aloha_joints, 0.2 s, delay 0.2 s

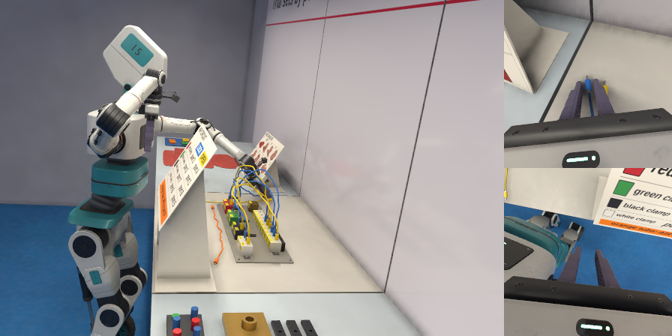R joints 137 57 -79 126 -34 112 66, 211 -223 357, -5 -1 -100, 29 -96 0, 32. L joints 88 37 -115 65 -125 58 91, 684 421 17, 47 44 -77, 68 -73 0, 24. Torso joints 382. Base. Camera 659 -1840 752, -3 97 -25, 99 6 11
[1.530, 0.641, -2.010, 1.131, -2.175, 1.013, 1.594, 0.19, 2.384, 0.994, -1.379, 2.201, -0.593, 1.951, 1.157, 0.25, 0.382, 0.000, 0.000, 0.000]

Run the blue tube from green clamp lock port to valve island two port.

[1.531, 0.641, -2.010, 1.130, -2.174, 1.013, 1.594, 0.00, 2.384, 0.994, -1.379, 2.201, -0.593, 1.951, 1.157, 0.25, 0.382, 0.000, 0.000, 0.000]
